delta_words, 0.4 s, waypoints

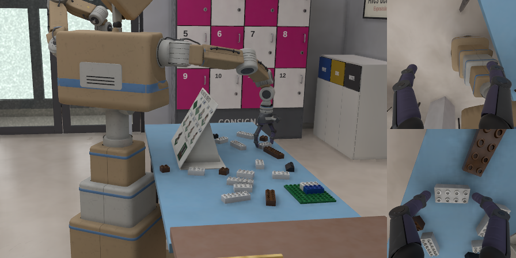R 341 605 2150, 0 100 0, -79 0 -61, 77, tips 0 -47 146, 0 47 146. L -431 333 2344, 0 100 0, 93 0 -36, 126, tips 0 75 146, 0 -74 147. Base. Camera 629, 0 24 97, 100 -1 0

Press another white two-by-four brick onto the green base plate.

R right 0 tipaway 0 close 14t500507500i500492500 L right 0 tipaway 0
